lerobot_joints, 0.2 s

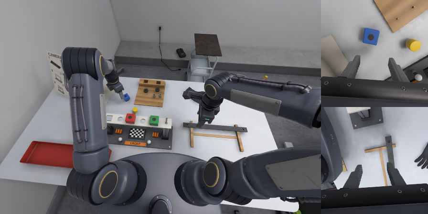R joints 13 3 31 128 -24 58 -46, 304 -177 266, 0 1 -100, 98 -20 0, 54. L joints -12 55 -34 78 10 50 -62, 561 272 115, -1 0 -100, -74 -67 1, 62. Torso joints 537. Base. Head 0 58. Camera 42 0 786, 53 0 -85, 0 -100 0
{"right_j1.pos": 13.0, "right_j2.pos": 2.9, "right_j3.pos": 30.7, "right_j4.pos": 128.0, "right_j5.pos": -23.9, "right_j6.pos": 57.6, "right_j7.pos": -46.3, "right_grip.pos": 49, "left_j1.pos": -12.3, "left_j2.pos": 54.9, "left_j3.pos": -34.1, "left_j4.pos": 77.8, "left_j5.pos": 9.6, "left_j6.pos": 50.3, "left_j7.pos": -62.0, "left_grip.pos": 56, "t1.pos": 536.9, "forward.pos": 0.0, "left.pos": 0.0, "turn_left.pos": 0.0, "pan.pos": 0.1, "tilt.pos": 57.9}

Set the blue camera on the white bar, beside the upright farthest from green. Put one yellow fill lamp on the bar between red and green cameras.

{"right_j1.pos": 19.4, "right_j2.pos": -0.6, "right_j3.pos": 24.5, "right_j4.pos": 130.8, "right_j5.pos": -24.5, "right_j6.pos": 53.9, "right_j7.pos": -57.0, "right_grip.pos": 49, "left_j1.pos": -10.8, "left_j2.pos": 60.7, "left_j3.pos": -31.9, "left_j4.pos": 71.3, "left_j5.pos": 9.6, "left_j6.pos": 50.5, "left_j7.pos": -62.7, "left_grip.pos": 56, "t1.pos": 537.0, "forward.pos": -0.1, "left.pos": -0.1, "turn_left.pos": 0.0, "pan.pos": 0.1, "tilt.pos": 57.8}
